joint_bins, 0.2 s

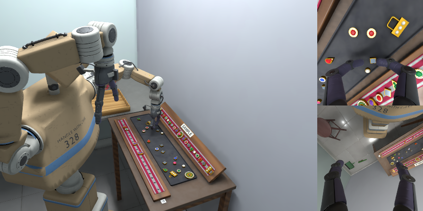R joints 170 1 -146 76 51 99 173, 280 -98 540, 0 0 -100, 0 100 0, 126, tips 0 -74 146, 0 74 147. L joints 72 80 -90 88 -71 -2 -2, 286 560 34, -1 -1 -100, 17 98 -1, 26, tips 0 21 129, 0 -21 131. Torso joints 522. Base. Camera 589 -758 947, -18 85 -49, 98 22 2

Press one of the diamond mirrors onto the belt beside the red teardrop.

128 128 128 128 128 128 128 255 128 128 128 128 128 128 124 118 126 112 134 130 126 53 128 129 129 128 128 128 128 128 128 128
